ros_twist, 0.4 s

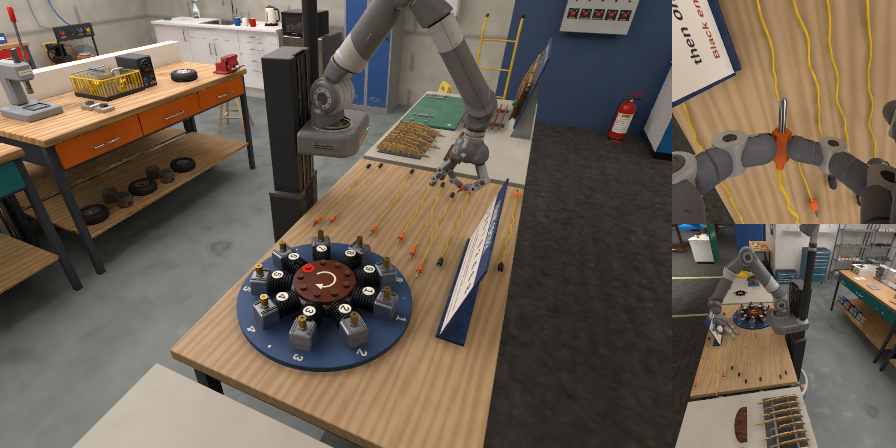R 524 -69 1007, -2 1 -100, -88 48 3, 7, tips 0 -18 158, 30 95 177, 0 12 161, -30 94 176. Base. Camera 410 -1305 1644, -21 80 -56, 97 25 0

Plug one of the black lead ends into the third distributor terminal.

twist: {linear: {x: -0.073, y: -0.133, z: -0.190}, angular: {x: 0.00, y: 0.01, z: 0.00}}
gripper: {position: 0.000}
thumb: {thumb_x: 0.000, thumb_y: 0.000, thumb_z: 0.000}
index: {index_x: 0.000, index_y: 0.000, index_z: 0.000}
middle: {middle_x: 0.000, middle_y: 0.000, middle_z: 0.000}
ring: {ring_x: 0.000, ring_y: 0.000, ring_z: 0.000}
cmd_vel: {linear: {x: 0.000, y: 0.000}, angular: {z: 0.000}}
